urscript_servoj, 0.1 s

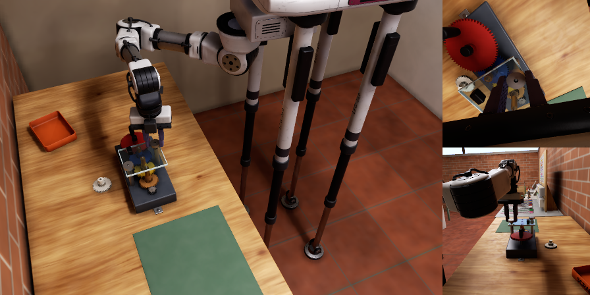R joints 39 88 -76 135 98 -100 -162, 541 156 984, 1 1 -100, -98 22 0, 29. Torso joints 657. Base. Camera 592 1016 1850, -20 -66 -73, -96 28 1
servoj([0.6840, 1.5366, -1.3318, 2.3477, 1.7072, -1.7536, -2.8225])
rq_move(188)
set_torso([0.657])
set_base([0.000, 0.000, 0.0000])

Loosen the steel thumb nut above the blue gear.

servoj([0.6805, 1.5431, -1.3321, 2.3462, 1.7069, -1.7603, -2.8204])
rq_move(165)
set_base([0.000, 0.000, -0.0001])
